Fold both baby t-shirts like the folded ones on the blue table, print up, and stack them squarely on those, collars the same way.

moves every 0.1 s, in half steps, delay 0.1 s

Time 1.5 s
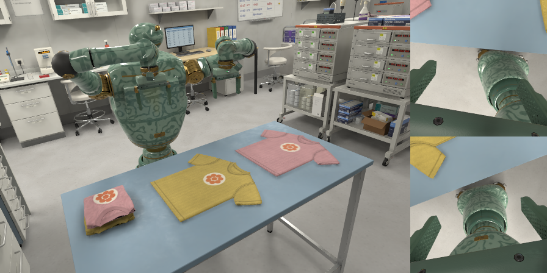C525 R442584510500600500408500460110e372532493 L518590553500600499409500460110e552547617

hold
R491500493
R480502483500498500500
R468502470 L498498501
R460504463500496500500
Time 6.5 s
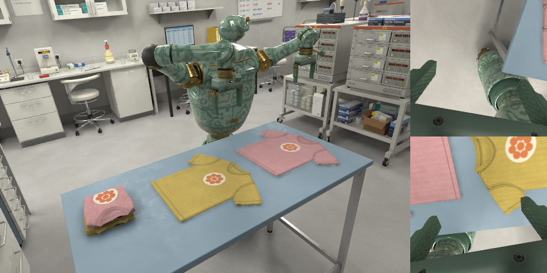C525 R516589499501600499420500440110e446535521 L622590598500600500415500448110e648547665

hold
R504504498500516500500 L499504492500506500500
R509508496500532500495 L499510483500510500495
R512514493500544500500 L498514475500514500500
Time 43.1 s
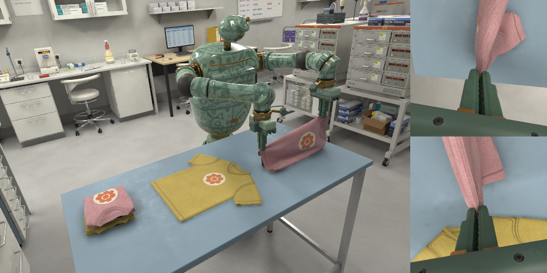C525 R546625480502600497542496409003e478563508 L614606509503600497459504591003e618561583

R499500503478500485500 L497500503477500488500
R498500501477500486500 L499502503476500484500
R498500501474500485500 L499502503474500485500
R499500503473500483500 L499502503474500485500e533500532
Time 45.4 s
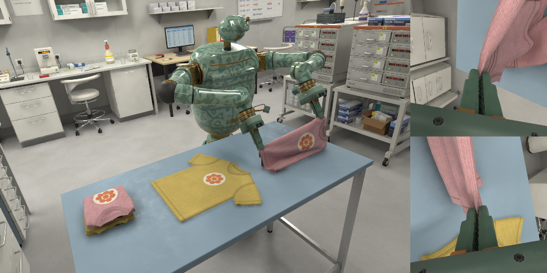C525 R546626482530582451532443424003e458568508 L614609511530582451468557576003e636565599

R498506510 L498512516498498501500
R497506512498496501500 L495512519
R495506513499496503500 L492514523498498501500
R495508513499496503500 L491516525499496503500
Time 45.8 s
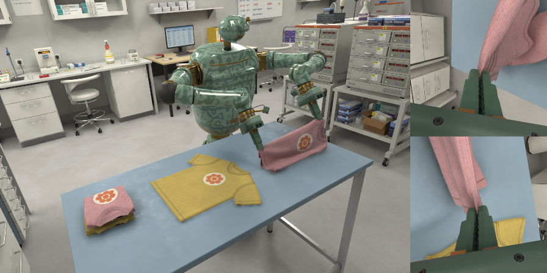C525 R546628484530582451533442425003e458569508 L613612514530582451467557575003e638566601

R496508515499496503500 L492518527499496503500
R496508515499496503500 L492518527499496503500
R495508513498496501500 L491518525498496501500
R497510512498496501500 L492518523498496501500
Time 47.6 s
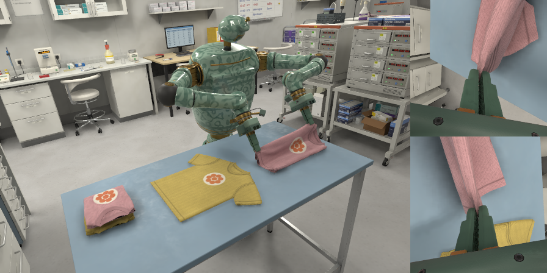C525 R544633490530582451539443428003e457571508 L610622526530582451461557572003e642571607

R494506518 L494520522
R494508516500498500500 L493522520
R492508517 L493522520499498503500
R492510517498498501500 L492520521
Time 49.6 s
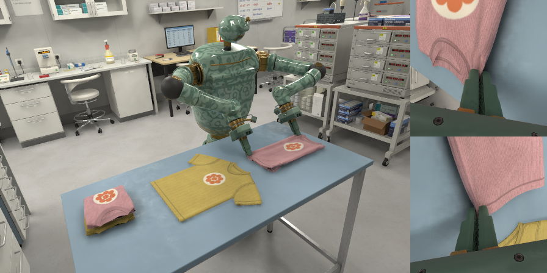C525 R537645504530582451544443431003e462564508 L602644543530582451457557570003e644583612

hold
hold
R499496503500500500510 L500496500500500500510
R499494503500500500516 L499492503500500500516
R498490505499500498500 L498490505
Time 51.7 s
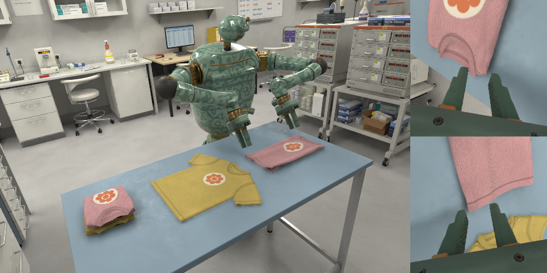C525 R536635508529583452548444432031e457564509 L599634547530583452453556568033e644577611

R517490493500486511503 L491490495498486512500
R518488492502482514500 L491490493499482513500
R521490493503480516500 L490490491499480513504
R522490491503478516500 L487490490500478515500
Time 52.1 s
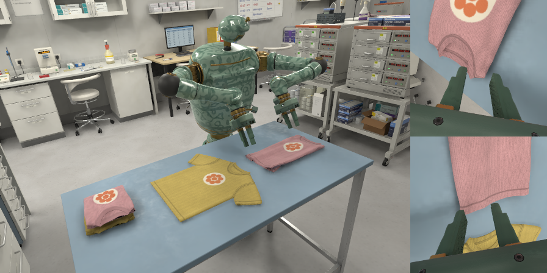C525 R539633506527586457560450438034e459561509 L598633545528585455441552562037e643575609

R526490489503474518504 L485492491501476517500
R528488490503472518500 L485492491499472518500
R530490489503472518500 L485492489499472518504
R529490487504470520500 L484490487501470517500
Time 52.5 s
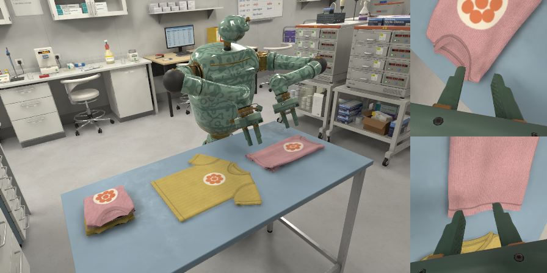C525 R545632504523590463576460449038e465557509 L595631543525588459425544549041e641574606

R529490487506468519504e541478504 L484490487502468519500
R532490488506466519500 L481492486502468519500
R535490489507466517500 L481494486502468519503
R535492489507466517500 L481494486501468517500
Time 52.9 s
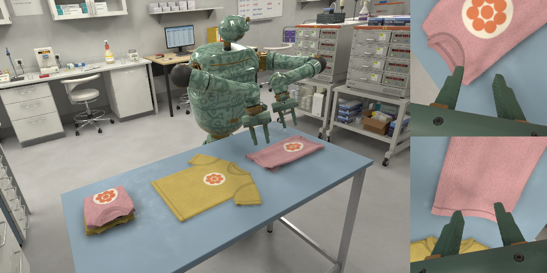C525 R551630501517594472591474467042e473553509 L591629540522591466411533531044e639572602

R534494488507466517500 L483494486501468517500
R533494490506466515500 L481494486503468516500
R534494492508466514503 L483494486504468515500
R532494493507468512500 L481496486504470514500
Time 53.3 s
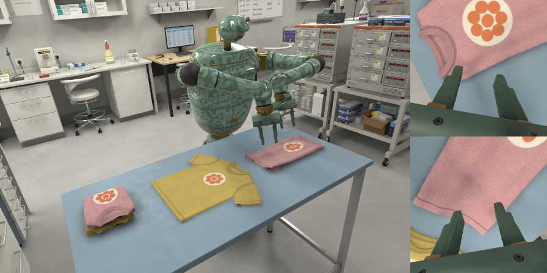C525 R559629499512597481598486490042e482552510 L587628537518594472403521508043e635570598

R532494493507472510500 L484496487503472512503
R530496494506474508500 L484496487502474510500
R528498494508474508500 L484496487502476510500
R526498495508478508500 L484498487504478509500
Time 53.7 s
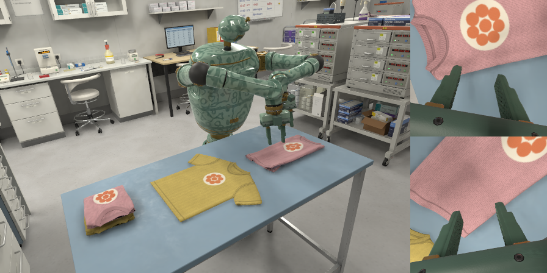C525 R565628497508599488599493509045e491553512 L584628534515596477401513489046e632568594

R525498498505480507500 L486500488503482507500
R524500501504482505500 L487500490503484507500
R524502501504482505500 L487502490503484507500
R524502501504484505500 L486502488503484507500
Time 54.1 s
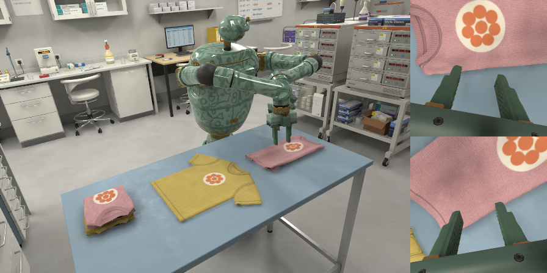C525 R571628497504600494597497523045e498555514 L581628532512598482403507476046e629567591

R524504501503484503500 L488504488502484506500
R522504501503486503500 L486504488502486506500
R522504501503486503500 L486506488504486505500
R523506503505486502500 L488508488504486505500
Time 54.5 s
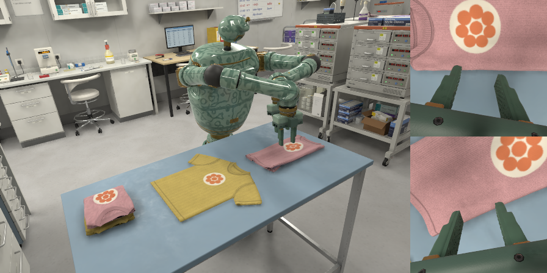C525 R576629497502600497594499534045e505557516 L578629529509598485406504465046e626567588

R523508503505488502500 L489508489502488504500
R523506503503488503500 L489506489502488504500
R521506504503488503500 L489506489502488504500
R519508505503490501500 L489508489503490503500
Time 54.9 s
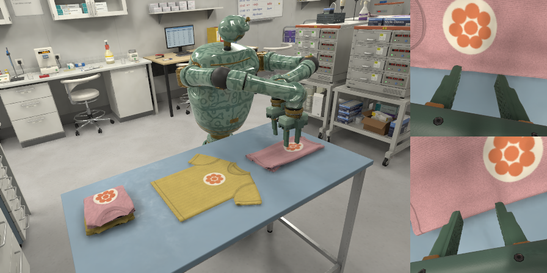C525 R581631497500600501590500543045e512561520 L576631526508599488410502457046e623568585

R519508505503490501500 L489508489503492503500
R519508505503490501500 L489508489503490503500
R519508505503492501500 L492508491502490504500
R517508504503492501500 L492508491502492504500
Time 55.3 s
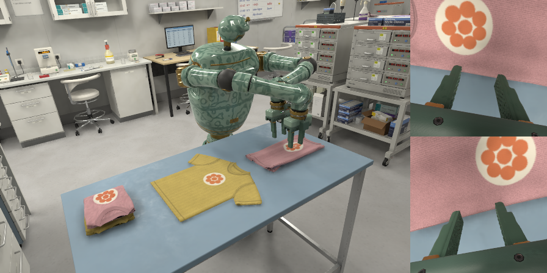C525 R585633498499600503587500549045e519564524 L574633524506599491413501450046e619569583

R515508504503494501500 L492506491501494502500
R511504504 L493504494501496502500
R505500502500498500500
L499498503500500500500
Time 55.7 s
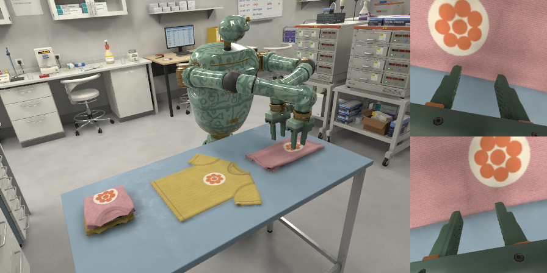C525 R587634498498600505585499552045e524568528 L573634522505600493415500447046e617570582

hold
R498500501 L500500500
R498508501 L498506501
R498516501 L496514502
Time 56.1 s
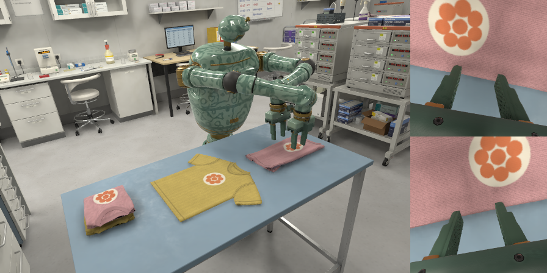C525 R587635498498600505585499553045e524568528 L573634522505600492415500447046e617570582

R499524503 L496522502
R500526500 L497526499
R500530500498500501500 L496528500
R500528500 L496526500
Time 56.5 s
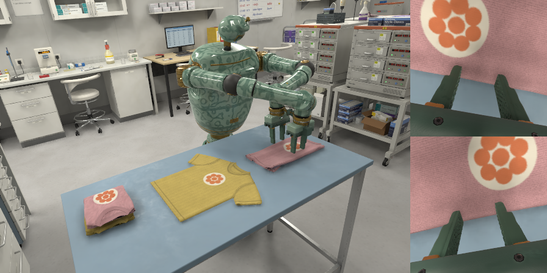C525 R587640498498600505585499552045e525571528 L572639522505600493415500447046e617573581

R498526501 L498522501
R497520499 L498518501500502500500
R499510498 L498510501
L498502501500500500497
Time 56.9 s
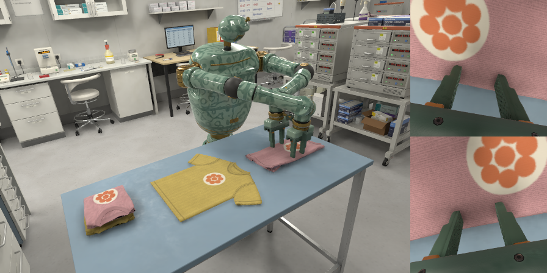C525 R587645498498600504585500552045e526574529 L572644522505600493415500448046e616576581

R499500503
hold
hold
hold
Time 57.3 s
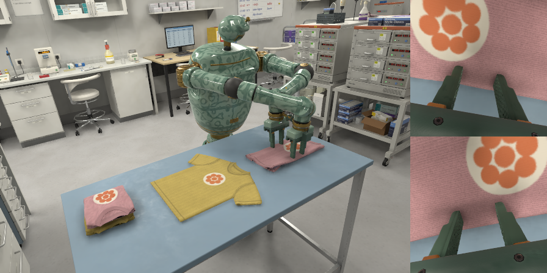C525 R587645498498600504585500552045e526575529 L572644522505600493415500448043e616577581

L498500501
R498502501 L498504501500500500503
R498506501 L498506501
R501508502 L500506500500500500497
R501506502 L501506502
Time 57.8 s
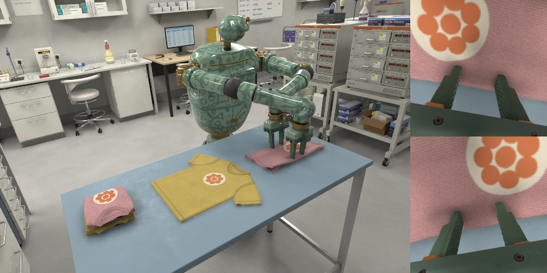C525 R587646498498600504585500552045e526575529 L571645522505600493415500448046e616577581

R499506503 L501506502
R498506501 L500506500
hold
hold
L500504500500500500503
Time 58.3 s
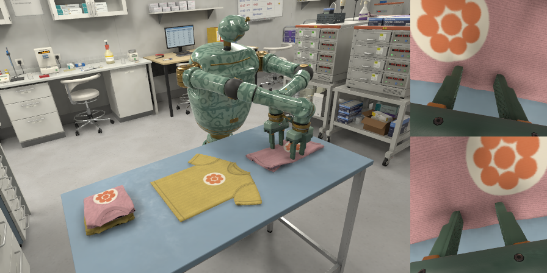C525 R587647498498600504585500552045e526576530 L572645522505600493415500448044e615578581

R500506500501500502490 L500506500500500500492
R500506500501500502490
hold
hold
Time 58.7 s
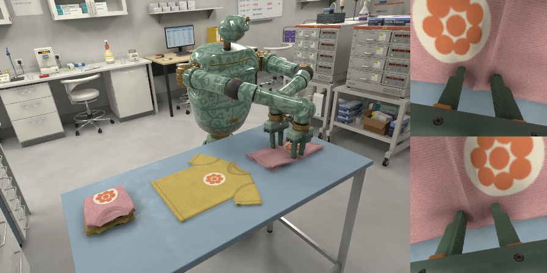C525 R587647498497600504585500552035e527576531 L571645522505600492415500448036e615578581

R499506503500500500490 L501504502500500500490
R499506503500500500490 L501504502500500500490
L500506500
hold
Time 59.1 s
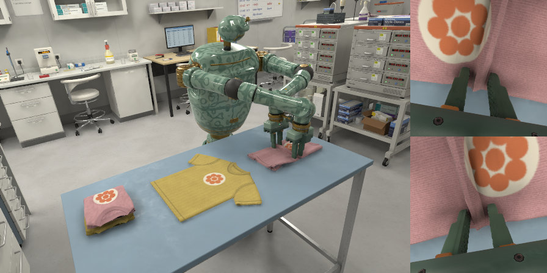C525 R587647498497600503585500552026e526576530 L571645522505600492415500448026e616578581

R498506501502500499491 L500506500502500499490
L500506500500500500490
L500506500500500500500
R500506500501500502500
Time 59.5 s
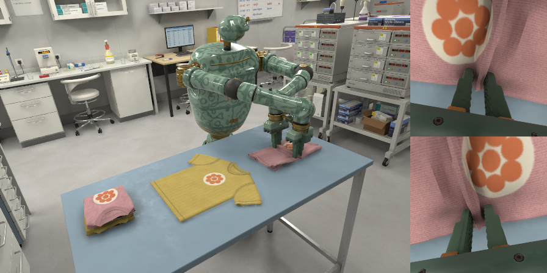C525 R587647498498600504585500552017e526576530 L571645522505600493415500448017e615578581

R500506500501500502491 L501504502500500500493
L503506501
L502506499
hold
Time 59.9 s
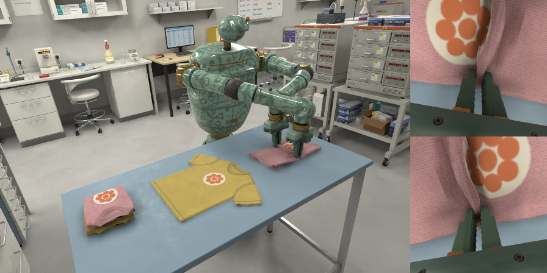C525 R587647498497600504585500552008e527576531 L571645522504600492415500448010e616578581

L500506500502500499495
L500506500502500499495
hold
hold
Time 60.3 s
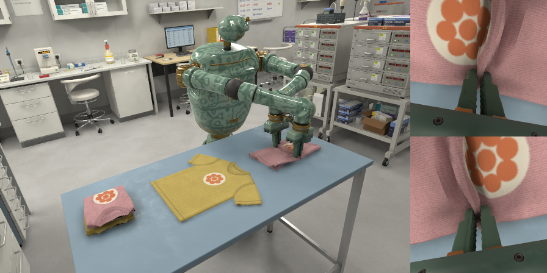C525 R587647498497600504585500552008e527576531 L571645522505600493415500447007e615578581

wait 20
R498508501
hold
hold
R501506502
hold
hold
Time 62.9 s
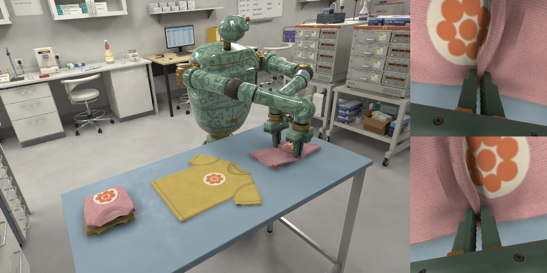C525 R587647498497600504585500552008e527576530 L571645522505600493415500447007e615578581

R498506501
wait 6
R498508501
hold
R498506501
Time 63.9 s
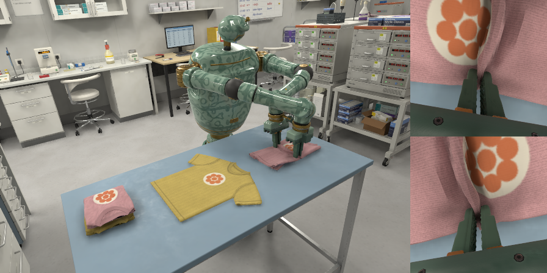C525 R587647498497600504585500552008e527576530 L571645522505600493415500447007e615578581

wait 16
R500500500 L501500502498502501500
R500492500 L501492502
R500484500 L500486500
R498478501 L498480501
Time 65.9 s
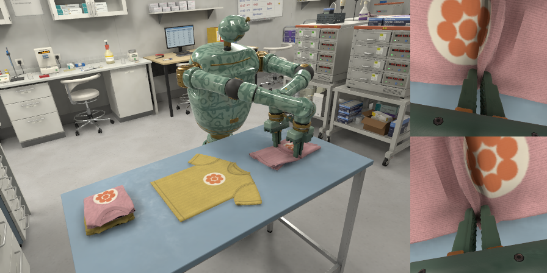C525 R587646498497600504585500552008e527576530 L572644522504600492415500448007e616577581

R497476503 L499476503
R499476503 L499474503
R499474503 L499474503
R499474503 L498474501
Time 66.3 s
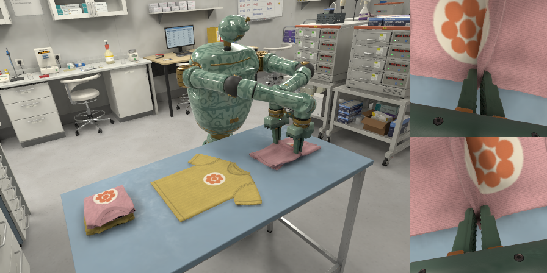C525 R587641498497600504585500552008e525572529 L571640522504600492415500448007e616574581

R499472503 L500472500
R499470503 L499470503
R497468503 L499470503
R497468503 L499468503
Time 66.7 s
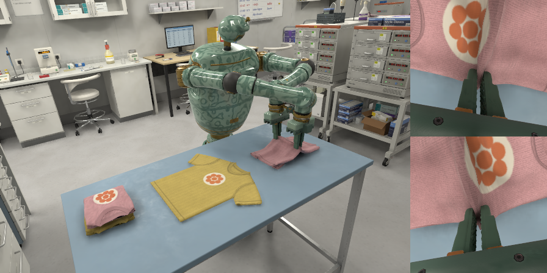C525 R587635499497600504585500552008e524569528 L571634522504600492415500448007e617571581

R499468503 L497468503
R499466503 L499466503
R497462503 L499462503
R495458504500502500500 L500460504500502500500
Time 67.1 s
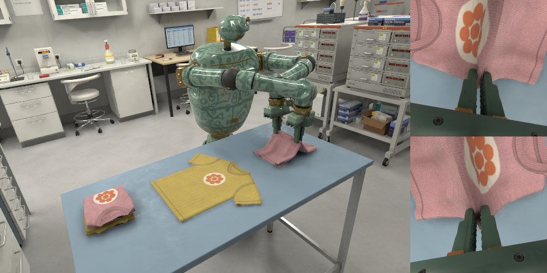C525 R587628499497600504585500552008e523564527 L571627523504600492415500448007e617566582

R495456504500504500500 L498456505500504500500
R496456506 L498456505500504500500
R495454504500504500500 L499454507500504500500
R493454505500506500500 L499454507500506500500
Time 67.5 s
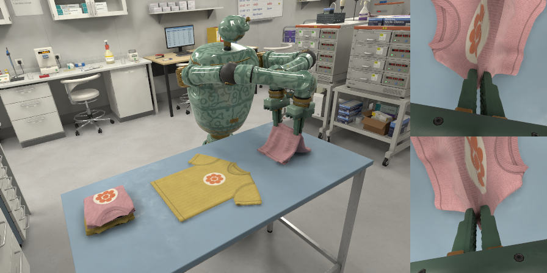C525 R586619500497600504586500551008e522559527 L571618524504600492413500450007e617561582

R493456505500508500500 L499456507500508500500
R493456505501508502500 L499456507500508500500
R493460505501508502500 L501460508500508500500
R493464505500508500500 L501462508500508500500
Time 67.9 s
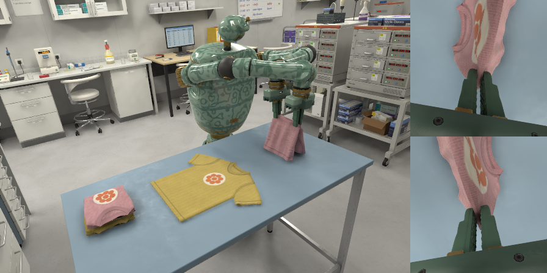C525 R585610500497600505589501546008e520553527 L571609525504600492411499454007e618555584

R493466503500510500500 L503468507500510500500
R491468504500512500500 L503470507500512500500
R491472504500516500500 L507472512500518500500
R493472503500520500500 L512472512500522500500
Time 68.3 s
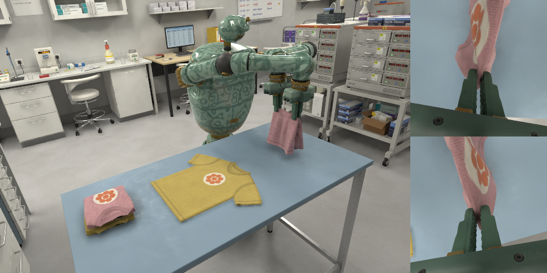C525 R583603501498600505592500539008e518549527 L572602527503600491408499461007e619551586

R492472506502524499500 L517472514500524500500
R492472508502528499500 L519472514499528498500
R491474508501530502500 L522474515499530498500
R491476508501532502500 L522478515502532499500
